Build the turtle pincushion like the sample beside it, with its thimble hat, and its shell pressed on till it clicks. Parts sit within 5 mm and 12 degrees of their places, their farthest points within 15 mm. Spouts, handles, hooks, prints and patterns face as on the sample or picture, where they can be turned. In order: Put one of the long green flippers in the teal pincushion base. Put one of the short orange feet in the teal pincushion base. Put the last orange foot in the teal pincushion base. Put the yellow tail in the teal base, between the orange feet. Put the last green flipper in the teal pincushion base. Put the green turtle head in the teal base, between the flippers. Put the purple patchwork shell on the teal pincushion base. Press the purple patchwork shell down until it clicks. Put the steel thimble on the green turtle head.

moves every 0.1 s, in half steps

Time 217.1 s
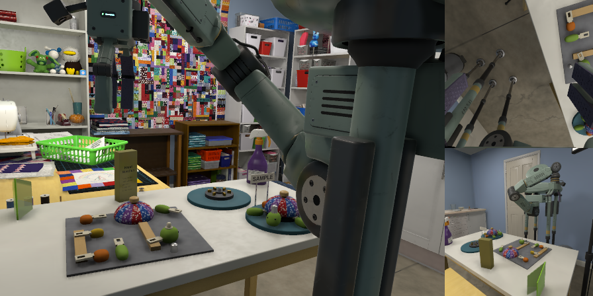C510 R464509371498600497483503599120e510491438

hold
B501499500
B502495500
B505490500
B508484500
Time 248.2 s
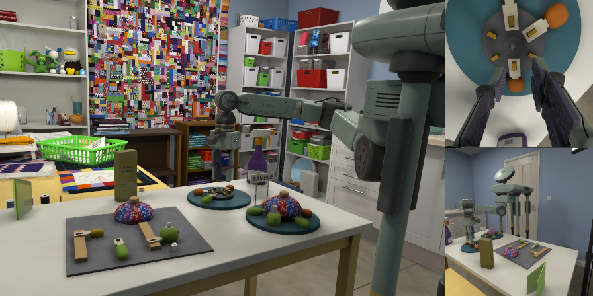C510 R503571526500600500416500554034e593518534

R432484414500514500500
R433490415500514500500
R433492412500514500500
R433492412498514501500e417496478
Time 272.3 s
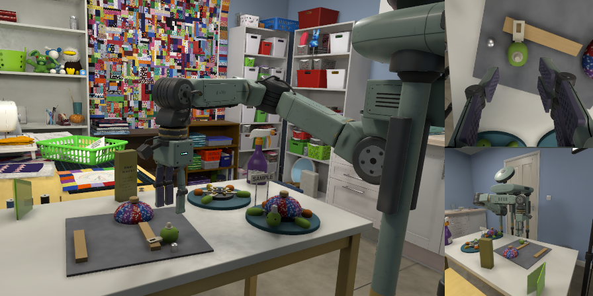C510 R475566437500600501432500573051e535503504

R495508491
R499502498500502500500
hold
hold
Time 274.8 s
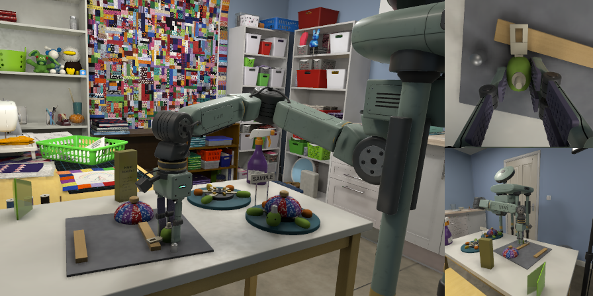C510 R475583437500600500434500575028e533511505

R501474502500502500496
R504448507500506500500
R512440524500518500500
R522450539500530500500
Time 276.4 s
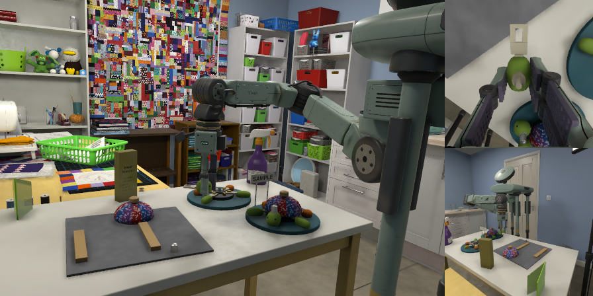C510 R493563470500600500517500598027e565505525

R526486551500538500500
R526486548500538500500
R528486550500540500500
R526486551502538499500e544508516
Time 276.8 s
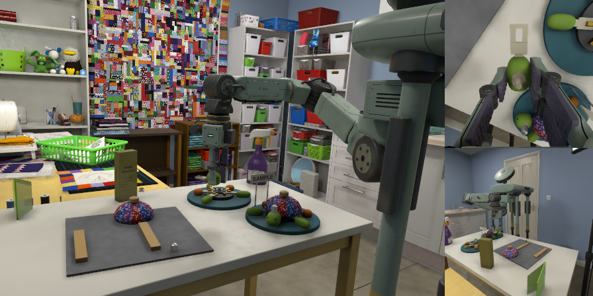C510 R498561479500600499541501591027e577502527

R525486549502538499500e538524518
R525486549500538500500e540516514
R526486551500538500500e546498506
R528488550502538499500e547490503
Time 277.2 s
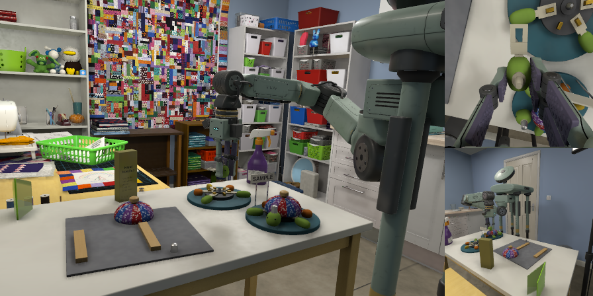C510 R505557491500600499567501574027e586505530

R528500550502538499500
R524518548500536500500
R519554539500530500500
R514584527500522500500
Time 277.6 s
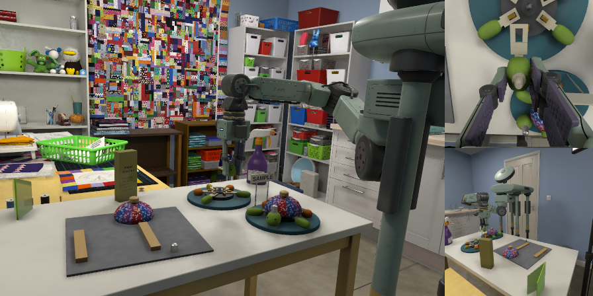C510 R510561500500600500584500555027e595506531

R509586514
R504564505
R500534500
hold
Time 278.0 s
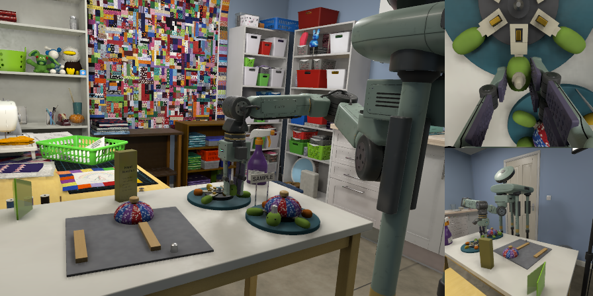C510 R511575502500600500586500551027e596511533

hold
hold
hold
R502508499
R502514496
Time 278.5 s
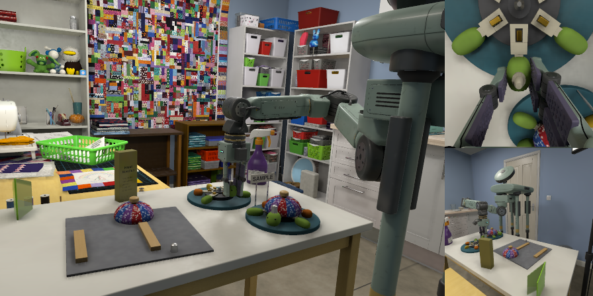C510 R511577502500600500586500551027e596511533

R502518496
R502516496
R502514499
R500510500
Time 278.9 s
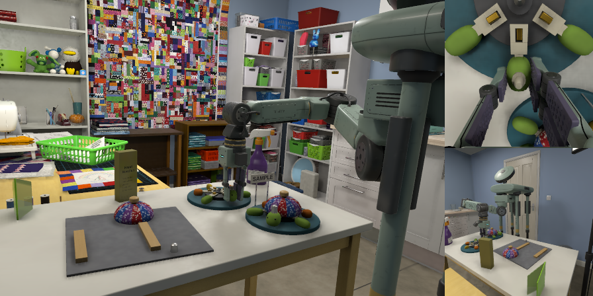C510 R511580501500600500586500551027e596513533

R500510500500502500500
R500510500
R500508500
R498506501
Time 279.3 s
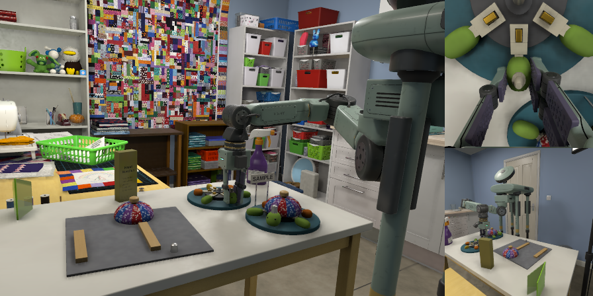C510 R511582501500600500586500550027e596514533

hold
hold
hold
R502500499500500500520
hold
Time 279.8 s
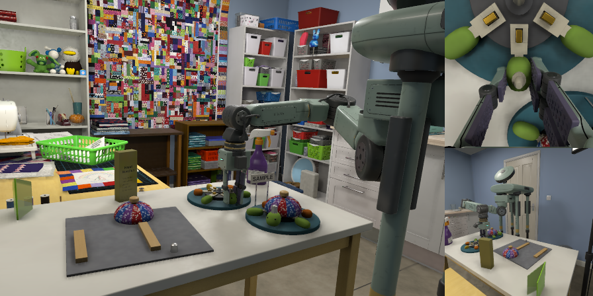C510 R511582501500600500586500550028e596514533

R500500500
hold
hold
hold
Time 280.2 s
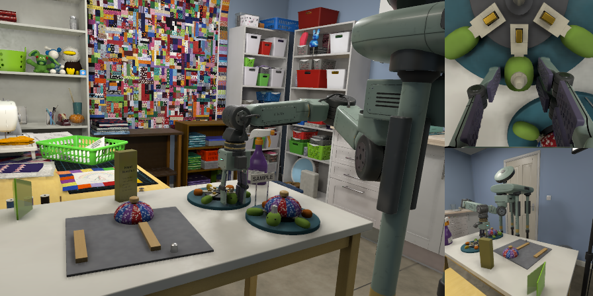C510 R511582501500600500586500550047e596514533

R500486500
R500460500
R495434497500496500494
R485420491501488502500
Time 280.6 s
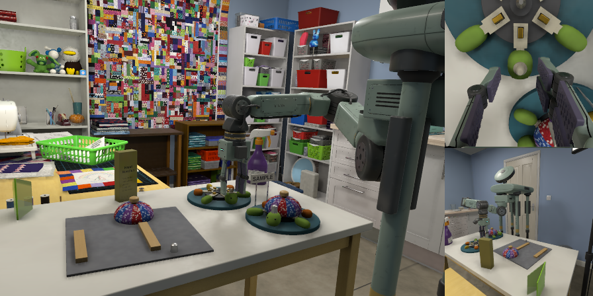C510 R511572501500600500585500552045e596510532

R473432486504478502500
R462462482505468503500
R454488478505464503500e452506498
R450496477505462506500
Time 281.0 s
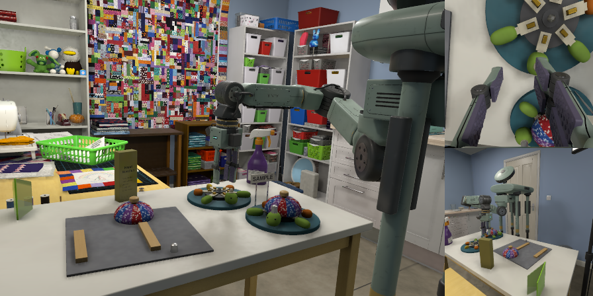C510 R504565498497600503574500567041e589507531

R451496475505462506500
R453496477505462506500
R453496477505462506500
R451496478504464507500
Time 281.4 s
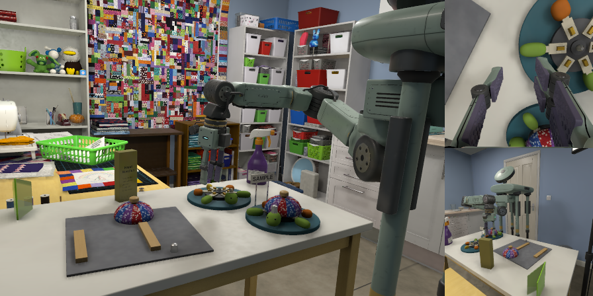C510 R492564492492600505550500587041e579508530

R453496477504464507500
R451496475504462507500
R451496475501462507500
R451496475501462507500
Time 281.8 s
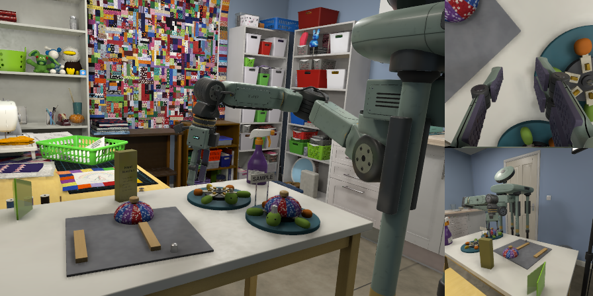C510 R482563487486599503525500597041e571510529

R453496477502462509500
R453496477502462509500
R453496477499464508500
R453496477499464508500
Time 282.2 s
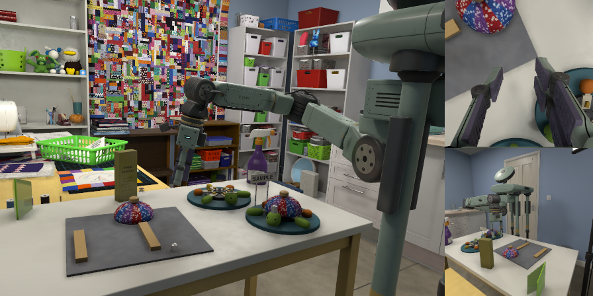C510 R472562483480598499498500600041e564513527

R453496477499464508500
R451494475499462508500
R454496476498462507500
R454496476498462507500
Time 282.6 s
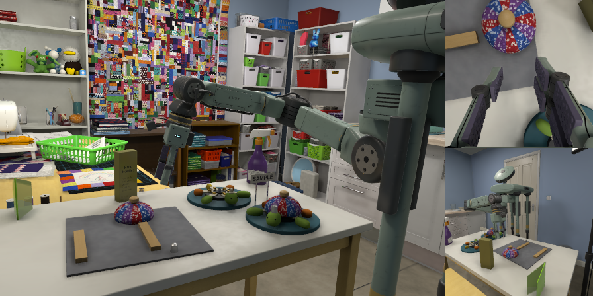C510 R462561478476597492470500596041e557516524

R451496475496462508500
R454496476496464508500
R453496474496462508500
R453496474496464508500
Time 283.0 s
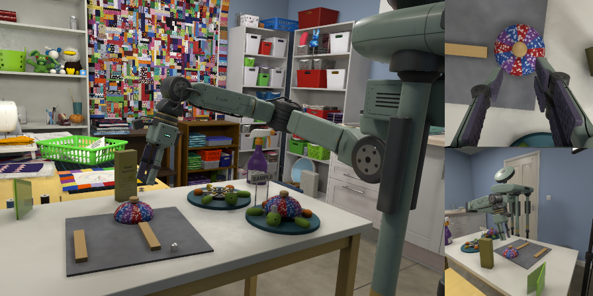C510 R452560473474595483446500584041e549520521

R457502479497468505500
R466512484497476505500
R480514488498484504500
R491510495
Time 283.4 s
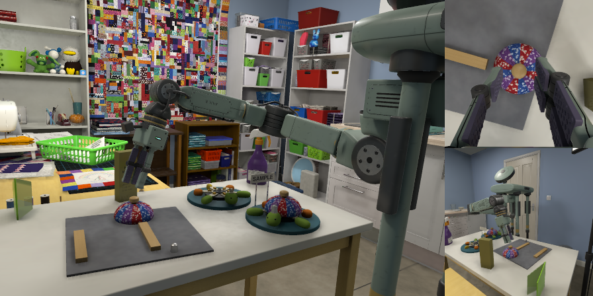C510 R446562469475594477433500574041e543524518

hold
hold
hold
R499516498
R496532495
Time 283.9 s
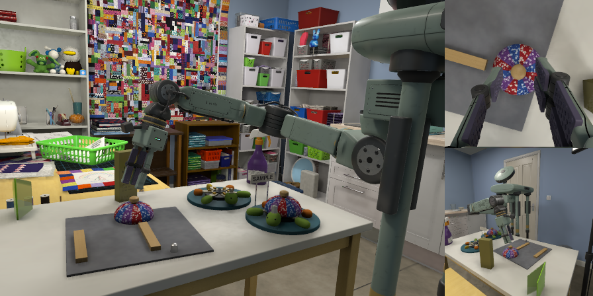C510 R446564469474594477433500575041e543524518

R495542494
R495540494
R496530495
R496516498
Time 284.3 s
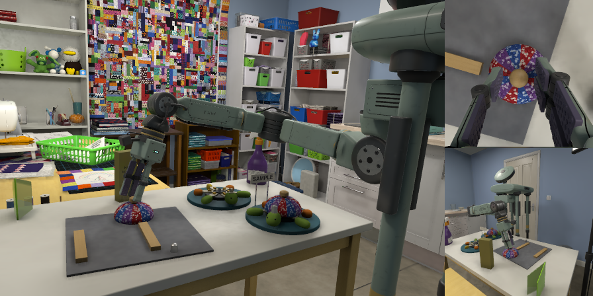C510 R445571468475594477433500575041e542528518

hold
R500502500
R500500500500500500477
hold
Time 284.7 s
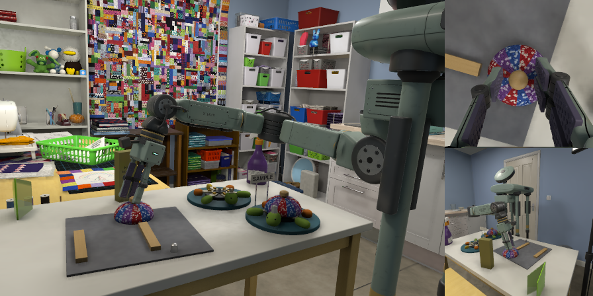C510 R444572468474594477433500575041e542528518

hold
hold
hold
hold
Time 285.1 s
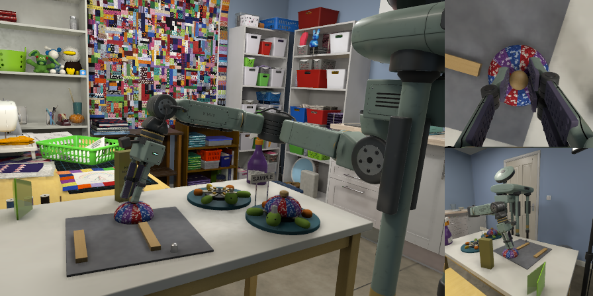C510 R444572468474594477433500575024e542528517

hold
R502500499500500500494
hold
hold
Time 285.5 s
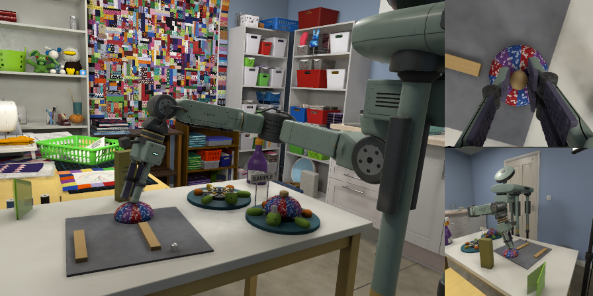C510 R445572468474594477433500575022e542528518

hold
hold
hold
R504476505500504500500
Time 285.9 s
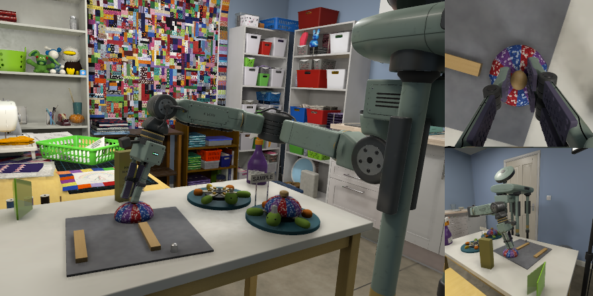C510 R445572468474594477433500575021e542528518

R509452511500508500500
R517446517500520500500e519474510
R525458524500532500500e527480517
R527474527500538500500e531480519
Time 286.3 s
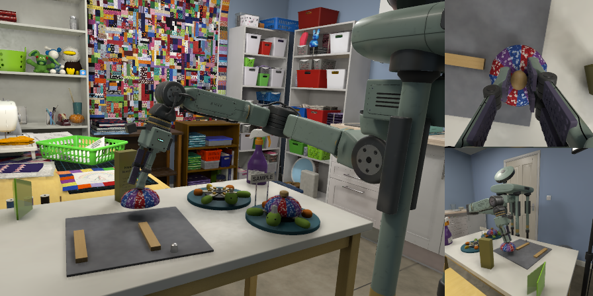C510 R449562472471594482447500585021e546524520

R527482527500538500500
R527492524499536498500
R526494525500538500500
R526494525500538500500
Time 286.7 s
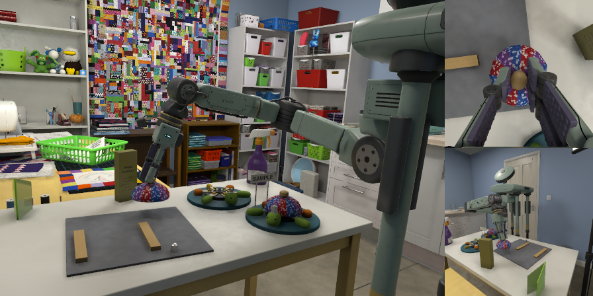C510 R454560477467594491472500596021e553520523

R525496524500538500500
R526496525499538498500
R526496525500538497500
R526496525502538499500
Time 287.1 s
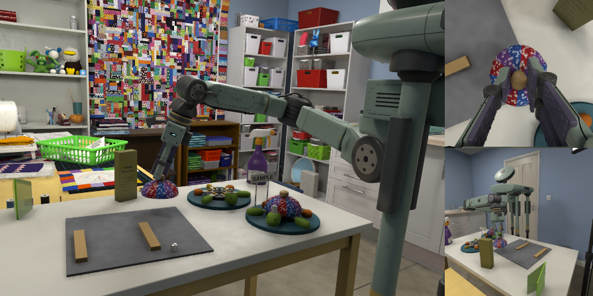C510 R459560482466594498496500600021e559516525

R526496525500538500500
R529496526500538500500
R529496526500538500500
R526496525500538500500
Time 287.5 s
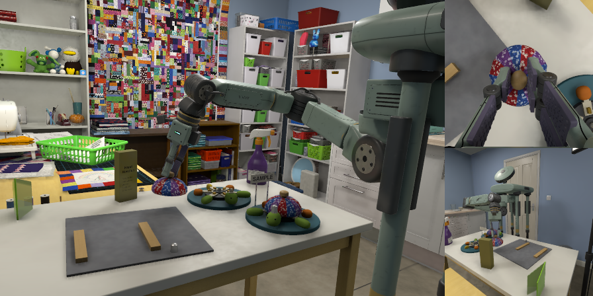C510 R466559488467594509527500596021e564512526

R525496524500538500500
R526496525502538499500
R529494526502540499500
R527496524500538500500
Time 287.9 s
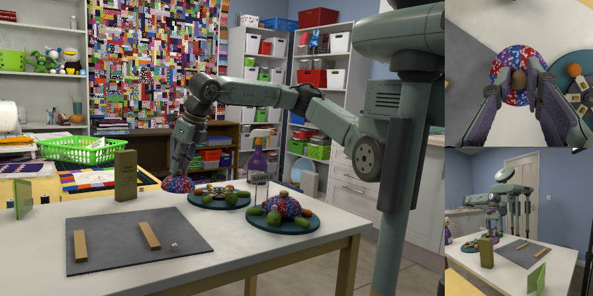C510 R471558493471594518553500585020e567507526

R526496525500538500500
R526496525499538498500
R527496524499538498500
R529496526500538500500
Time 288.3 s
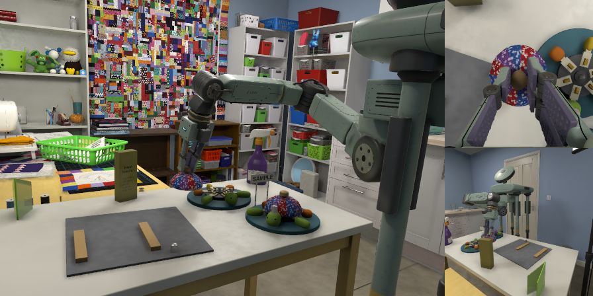C510 R477557498477594525574500567020e570504526

R527496524500538500500
R527496524502540499500
R527494524502538499500e507492499
R529494526500538500500e511494501
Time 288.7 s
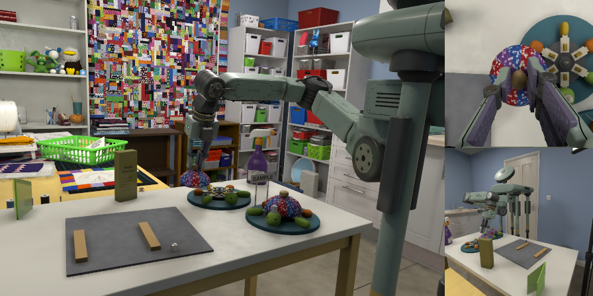C510 R482556502484594530588500547020e572501526

R527496524500538500500
R527496524500538500500
R527496524500540500500
R527496524500538500500
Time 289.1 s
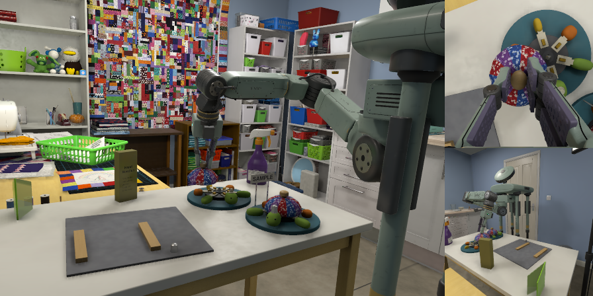C510 R489555508494594533598501517020e574499525

R527496524502538499500
R527496524502538499500
R526496525500540500500
R527498524500540500500
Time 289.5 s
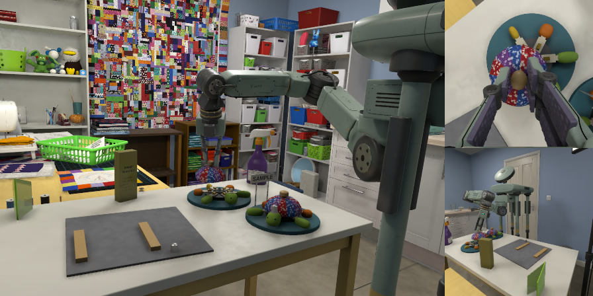C510 R494555513504594534599500489020e576497525

R527500524500538500500
R527506524500538500500
R526514523500536500500
R521526516500528500500
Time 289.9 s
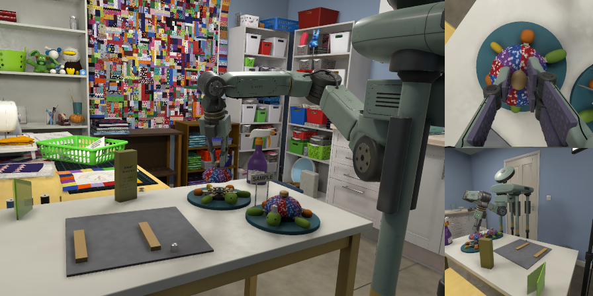C510 R499556517511594532594500466020e579496525

R514532511500520500500
R507524505
hold
R500500500
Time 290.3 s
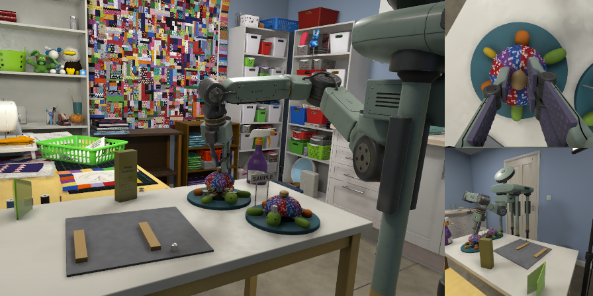C510 R501561519514594531591500458021e579498526

hold
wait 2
R500512500
R501524502
R501526502
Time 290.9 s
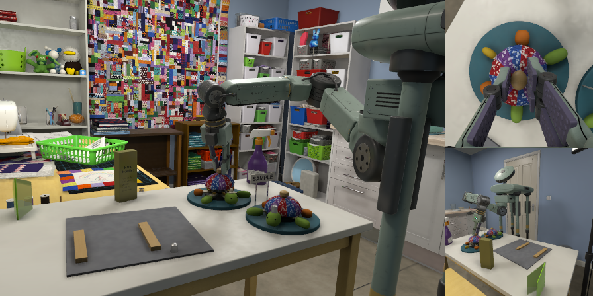C510 R501563519514594531591500458021e579499526

R500520500500500500508
hold
hold
R500500500
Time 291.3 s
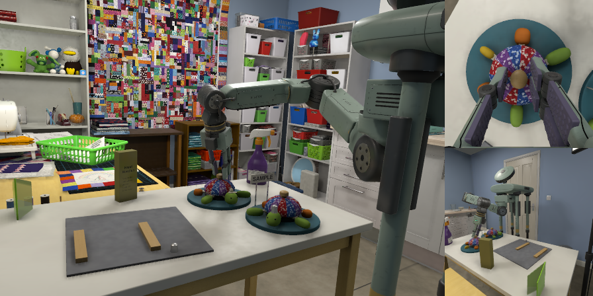C510 R501566519514594531591500458029e579500527

R500502500
R500504500
R500506500
hold
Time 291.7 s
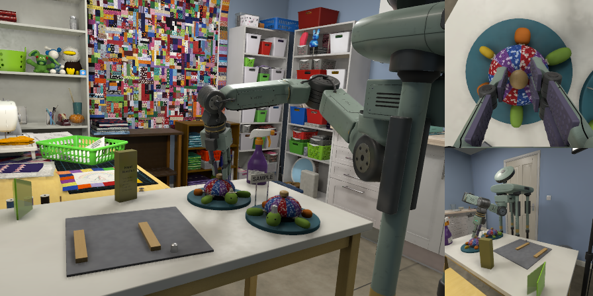C510 R501566519514594531591500458029e579500527

R500502500
hold
hold
R500500500500500500489
hold
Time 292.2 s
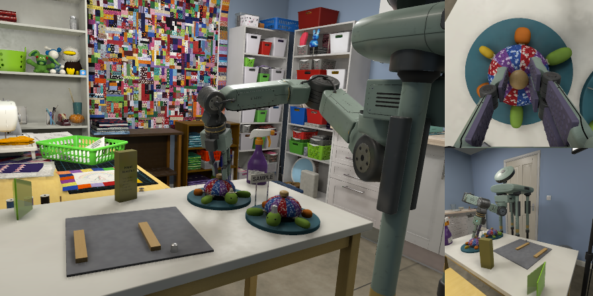C510 R501567519514594531591500458027e579500527

hold
hold
hold
R500500500500500500493
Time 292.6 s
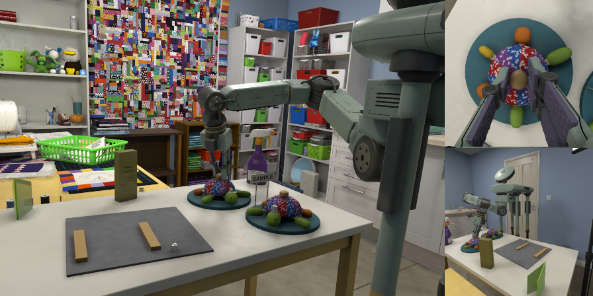C510 R501567519514594531591500458023e579500527

R500504500
R501512502
R501520502
R501528504
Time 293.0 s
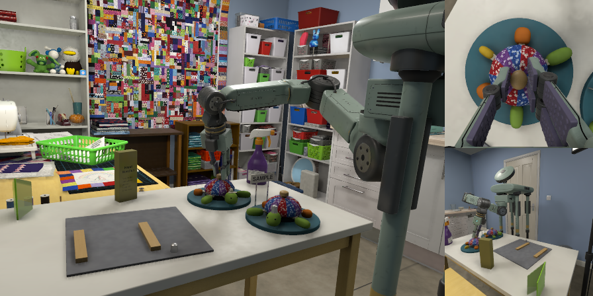C510 R501567519514594532591501458021e579500527

R502536506
R502540506
R502544506
hold
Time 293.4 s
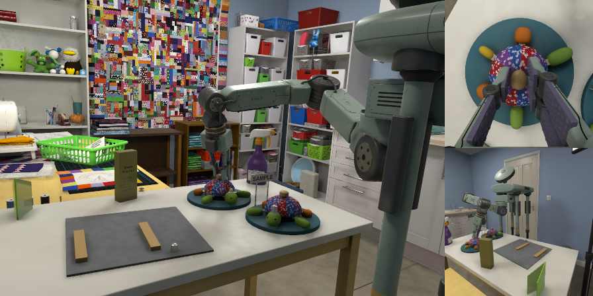C510 R501567519513594532591501458022e578501527

R502536506497500497510
R501522504e504516507
R500512503e501510504
R500502503
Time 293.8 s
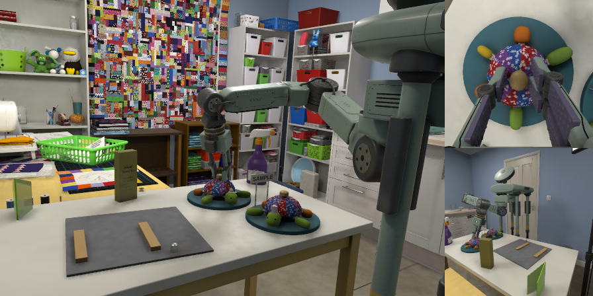C510 R501568519515594530591499458031e578502527

R500498500501500502500
R501498502501500502490
hold
R500500500
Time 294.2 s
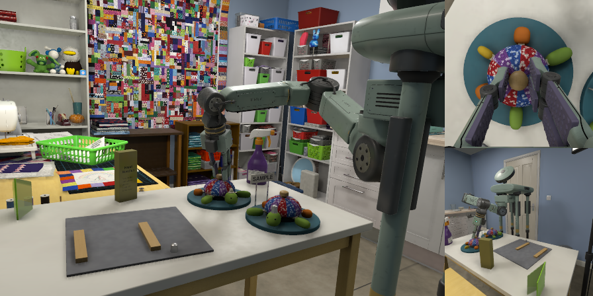C510 R502568519515594531591500458026e579501527

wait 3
R500500500
R499498498
hold
hold
R499498498501500502515
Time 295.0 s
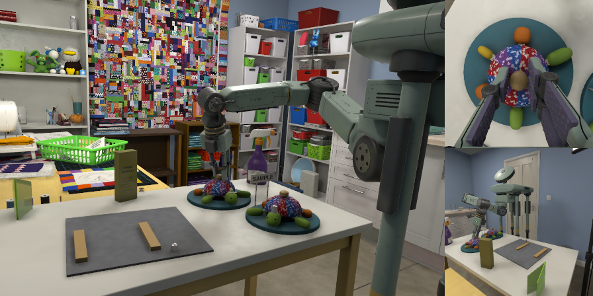C510 R501568519515594531591500458024e578501527

hold
hold
hold
hold
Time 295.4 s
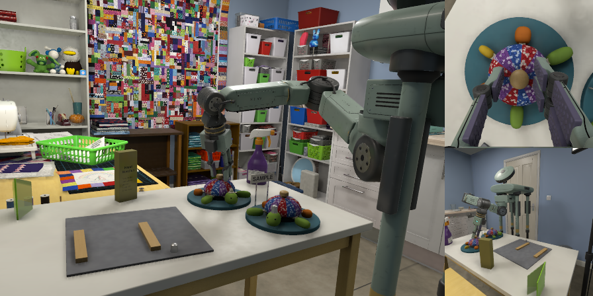C510 R501567519514594531591500458039e578501527

hold
R501488494
R497466484500498500500
R491456461502488499494
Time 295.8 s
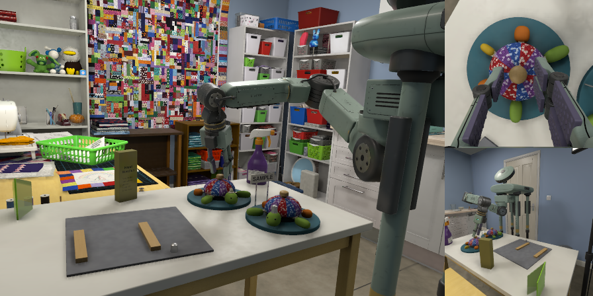C510 R501563517514594532591501459039e578499526

R486464429506474498500
R485482409509464495500
R483494400510462497500
R483504403509462498500
